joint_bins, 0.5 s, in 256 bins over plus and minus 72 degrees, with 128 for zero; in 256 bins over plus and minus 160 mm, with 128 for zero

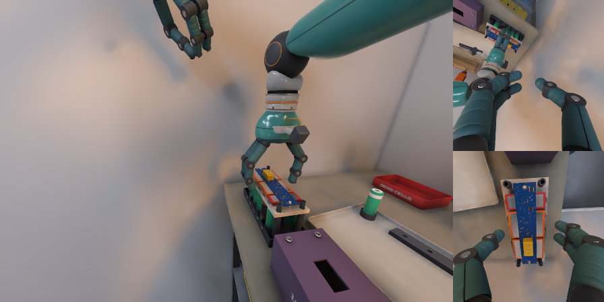R joints 108 7 -93 54 105 -76 -67, 486 125 93, -1 -1 -100, -68 73 0, 82, tips 0 -49 145, 12 51 147, -12 51 147. L joints 150 -11 118 127 89 89 -8, 429 279 351, 50 -19 -85, 31 95 -3, 22, tips 0 20 145, 12 -19 147, -12 -19 147. Torso joints 473. Base. Head 33 20. Camera 186 51 265, 79 51 -34, 54 -84 0

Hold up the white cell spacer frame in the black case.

126 127 127 127 127 129 128 171 128 128 128 128 128 128 128 128 128 128 128 128 128 128 128 128 45 128 128 128 128 128 128 128 128 128 128 128 128 128 128 128
